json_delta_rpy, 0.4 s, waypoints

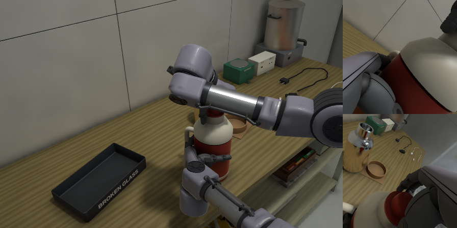R 668 -171 1012, 0 -1 -100, -11 -99 1, 72, tips 15 3 124, 24 90 126, 5 90 126, -11 40 66, -27 37 60. L 669 -168 885, -10 -98 -18, -99 10 -1, 96, tips 15 17 121, 26 -108 121, 5 -107 124, -16 -108 121, -39 -101 103. Base. Camera 295 433 1484, 55 -62 -56, -76 -64 -4

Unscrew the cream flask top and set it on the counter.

{"right": {"position": {"x": 0.3, "y": -0.7, "z": -0.5}, "rotation": {"roll": 0.0, "pitch": 0.0, "yaw": 0.2}, "grip": 0.51, "thumb": {"thumb_x": 0.0, "thumb_y": 13.7, "thumb_z": 0.0}, "index": {"index_x": -1.2, "index_y": -11.7, "index_z": 0.0}, "middle": {"middle_x": 0.0, "middle_y": -12.2, "middle_z": 0.0}, "ring": {"ring_x": -0.2, "ring_y": -0.2, "ring_z": 0.3}, "little": {"little_x": 0.0, "little_y": 0.0, "little_z": 0.1}}, "left": {"position": {"x": -0.3, "y": 0.2, "z": -0.7}, "rotation": {"roll": 0.3, "pitch": 0.5, "yaw": 0.3}, "grip": 0.99, "thumb": {"thumb_x": 0.7, "thumb_y": -27.0, "thumb_z": 6.0}, "index": {"index_x": 7.0, "index_y": 13.0, "index_z": 3.0}, "middle": {"middle_x": 1.0, "middle_y": 14.8, "middle_z": 1.1}, "ring": {"ring_x": -2.0, "ring_y": 8.5, "ring_z": 2.0}, "little": {"little_x": -9.0, "little_y": 3.9, "little_z": 1.2}}, "base": {"forward": 0.4, "left": -0.3, "turn_left": 0.0}}
